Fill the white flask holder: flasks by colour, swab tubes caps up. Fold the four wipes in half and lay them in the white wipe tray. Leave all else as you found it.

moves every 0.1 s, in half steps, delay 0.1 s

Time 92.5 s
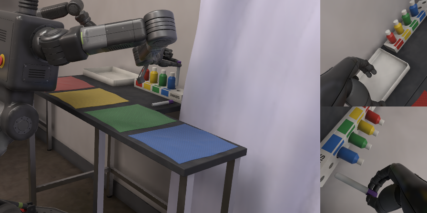C516 R527569653592520533467497594012t515534624i523561625m506561625r490543556l478542551e504525545 L429568718501600500407501465062t515492624i523415626m506414625r490460566l478461559e330542715

R536516511499498498500t502516494i499492497m500493497
R521508509t501513496i499494498m500494498
R509502504
Ri499493498
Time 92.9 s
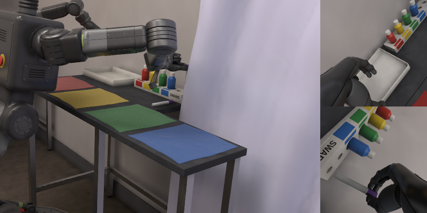C516 R536573656592518535464500593012t515534624i523561624m506561625r490543556l478542551e505531544 L429568718501600500407500464062t515492624i523415626m506414625r490460566l478461559e331542715

hold
hold
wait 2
R498498499
hold
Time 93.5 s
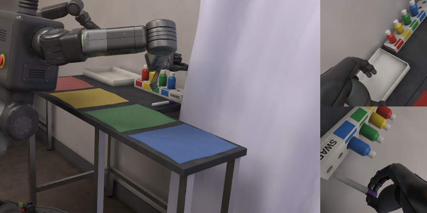C516 R536573656592518535464500593012t515534624i523561625m506561625r490543556l478542551e505531545 L429568718501600500407500464062t515492624i523415626m506414625r490460566l478461559e330542715

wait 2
R498500499t501512496i499494498
R498502499
R496504499
R493504498
R493506498
